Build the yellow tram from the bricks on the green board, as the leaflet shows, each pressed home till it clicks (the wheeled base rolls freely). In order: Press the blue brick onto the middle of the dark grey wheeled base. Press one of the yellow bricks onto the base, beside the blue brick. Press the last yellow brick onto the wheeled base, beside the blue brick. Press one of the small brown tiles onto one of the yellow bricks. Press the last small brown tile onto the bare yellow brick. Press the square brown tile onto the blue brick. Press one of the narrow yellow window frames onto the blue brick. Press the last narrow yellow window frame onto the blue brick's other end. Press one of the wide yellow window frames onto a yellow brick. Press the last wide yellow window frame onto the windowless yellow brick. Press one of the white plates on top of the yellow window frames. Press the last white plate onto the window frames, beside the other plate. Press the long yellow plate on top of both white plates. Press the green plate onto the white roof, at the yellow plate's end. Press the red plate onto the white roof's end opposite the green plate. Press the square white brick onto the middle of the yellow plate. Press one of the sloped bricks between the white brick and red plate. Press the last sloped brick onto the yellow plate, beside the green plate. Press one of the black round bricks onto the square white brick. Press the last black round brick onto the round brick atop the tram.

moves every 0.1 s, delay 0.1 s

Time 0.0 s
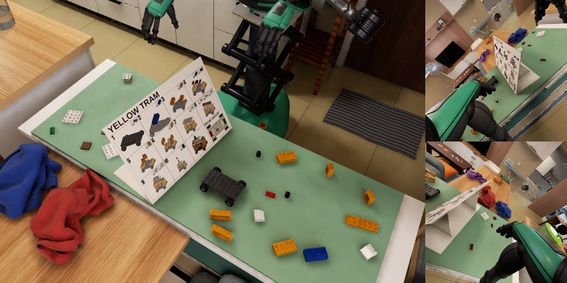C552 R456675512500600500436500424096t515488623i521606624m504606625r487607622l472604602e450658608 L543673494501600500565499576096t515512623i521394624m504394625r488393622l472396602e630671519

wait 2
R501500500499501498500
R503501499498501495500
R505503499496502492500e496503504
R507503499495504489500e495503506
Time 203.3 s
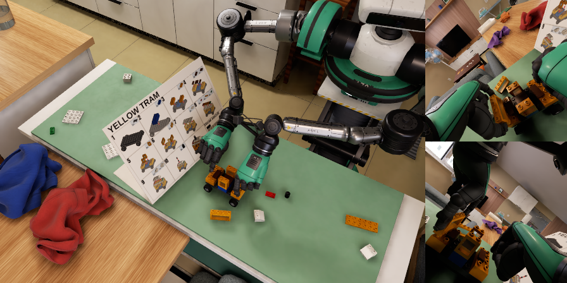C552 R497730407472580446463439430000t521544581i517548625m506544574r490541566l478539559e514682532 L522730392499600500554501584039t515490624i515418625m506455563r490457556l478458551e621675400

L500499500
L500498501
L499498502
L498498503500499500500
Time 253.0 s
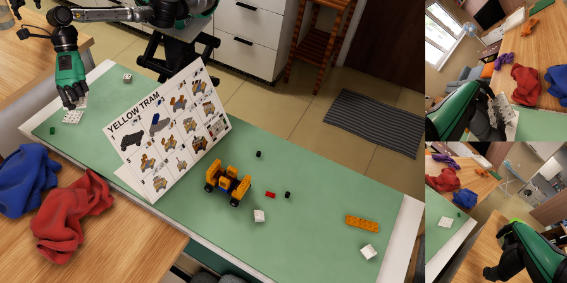C552 R333669535500600500449500414047t515504624i515589625m506543574r490540566l479539559e324671622 L406672426506600502492499600036t515488613i516420613m506454563r489457556l478458551e467648501

L550494482500508501500
L550497482500507501500
L551501482500507501500e545506493
L552502483501508501500e543504497
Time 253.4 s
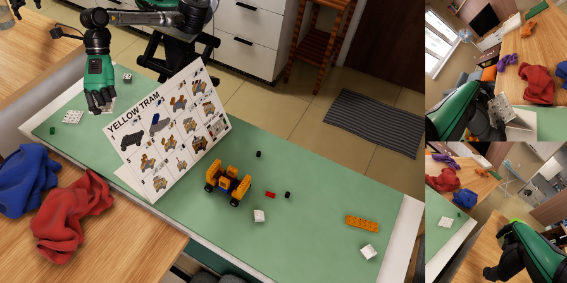C552 R333669535500600500449500414047t515504624i515589625m506543574r490540566l479539559e324671622 L427670418505600501503498600036t515488613i516420613m506454563r489457556l478458551e487650496

L552503483501508501500
L551504484500508501500
L551506484500508501500
L551508485500507500500
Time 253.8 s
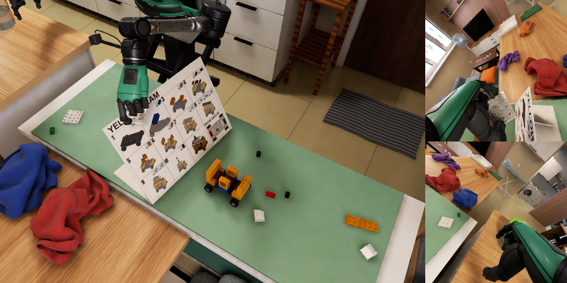C552 R333669535500600500449500414047t515504624i515589625m506543574r490540566l479539559e324671621 L450672410504600502515498599036t515488613i516420613m506454563r489457556l478458551e503654496

L551511485500507500500
L551513486500508501500
L550517487500508501500
L548520489500508501500
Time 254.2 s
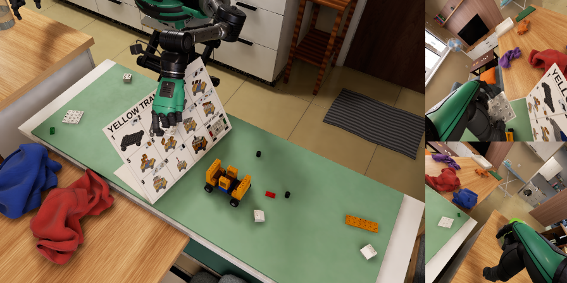C552 R333669535500600500449500414047t515504624i515589625m506543574r490540566l479539559e324671621 L472677404503600502527498596036t515488613i516420613m506454563r489457556l478458551e513658498

L545527492500507500500e520510505
L541533494500507500500e520509506
L534539499500508501500e521514506
L527545503501508501500
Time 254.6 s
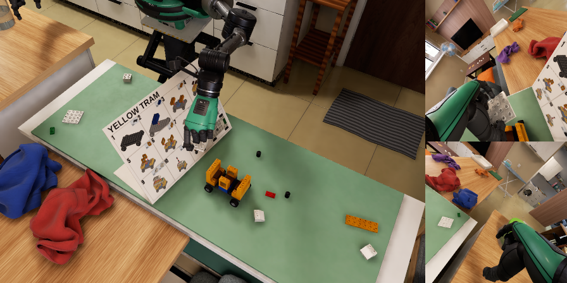C552 R333669535500600500449500414047t515504624i515589625m506543574r490540566l479539559e324671622 L490689401502600502538497593036t515488613i516420613m506454563r489457556l478458551e522663501

L522548505501508500500
L520548505500508500500
L517544505500507501500
L513539504500506501500
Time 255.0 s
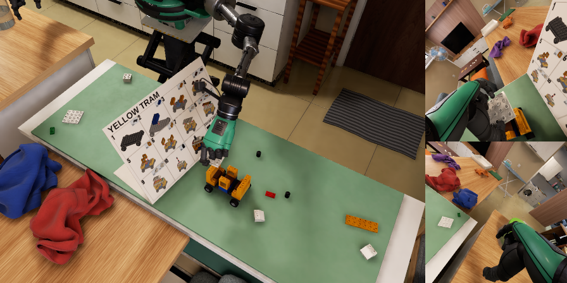C552 R333669535500600500449500414047t515504624i515589625m506543574r490540566l479539559e324671622 L500710403502600503549497587036t515488613i516420613m506454563r489457556l478458551e528671504

L508531502
L503521501500502500500
L501510501
L500503500
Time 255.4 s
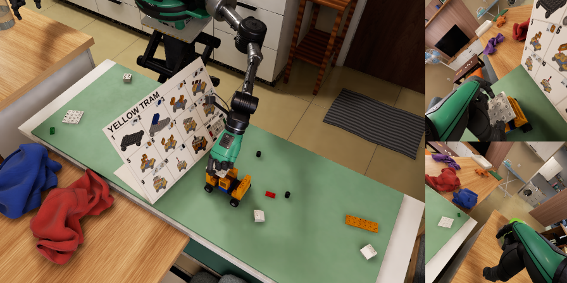C552 R333669535500600500449500414047t515504624i515589625m506543574r490540566l479539559e324671622 L503722404502600503553497585036t515488613i516420613m506454563r489457556l478458551e529674505

hold
hold
hold
L499502501501500500500
L498504502502501500500
